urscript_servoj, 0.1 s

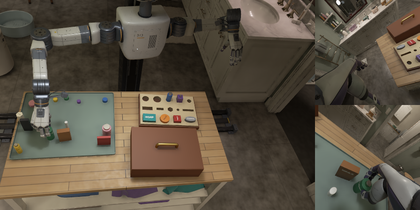R joints 88 91 -90 89 -101 52 -162, 509 -608 73, 0 -1 -100, 96 -26 0, 31, tips 15 23 124, 24 70 125, 6 69 125, -10 40 63, -21 39 57. L joints 94 88 -50 121 93 -97 33, 400 391 299, 0 0 -100, -100 0 0, 96, tips 15 12 123, 21 -106 124, 4 -106 125, -13 -107 122, -28 -104 102. Torso joints 621. Base. Camera 1244 -475 1153, -55 32 -77, 33 93 15
servoj([1.5316, 1.5866, -1.5738, 1.5590, -1.7591, 0.9030, -2.8342]) # right
rq_move(172) # right
set_thumb([0.015, 0.023, 0.124]) # right
set_index([0.024, 0.070, 0.125]) # right
set_middle([0.006, 0.069, 0.125]) # right
set_ring([-0.010, 0.040, 0.063]) # right
set_little([-0.021, 0.039, 0.057]) # right
servoj([1.6364, 1.5291, -0.8655, 2.1164, 1.6175, -1.6905, 0.5824]) # left
rq_move(0) # left
set_thumb([0.015, 0.012, 0.123]) # left
set_index([0.021, -0.106, 0.124]) # left
set_middle([0.004, -0.106, 0.125]) # left
set_ring([-0.013, -0.107, 0.122]) # left
set_little([-0.028, -0.104, 0.102]) # left
set_torso([0.621])
set_base([0.000, 0.000, 0.0000])

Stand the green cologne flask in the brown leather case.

servoj([1.5401, 1.5867, -1.5622, 1.5590, -1.7560, 0.9242, -2.8389]) # right
rq_move(212) # right
set_thumb([0.016, 0.038, 0.121]) # right
set_index([0.023, 0.062, 0.124]) # right
set_middle([0.006, 0.062, 0.123]) # right
set_ring([-0.010, 0.040, 0.061]) # right
set_little([-0.020, 0.040, 0.055]) # right
set_base([0.000, 0.000, 0.0001])
